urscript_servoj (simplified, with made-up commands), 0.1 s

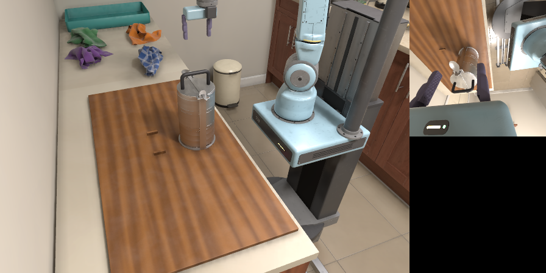R joints 37 -2 12 113 -23 81 -139, 369 -142 1170, 0 0 -100, -100 -1 0, 72. Torso joints 526. Base. Camera 730 831 1544, -27 -74 -62, -94 34 0
servoj([0.6534, -0.0383, 0.2157, 1.9798, -0.3957, 1.4157, -2.4276])
rq_move(0)
set_torso([0.526])
set_base([0.000, 0.000, 0.0000])

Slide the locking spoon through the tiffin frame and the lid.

halt
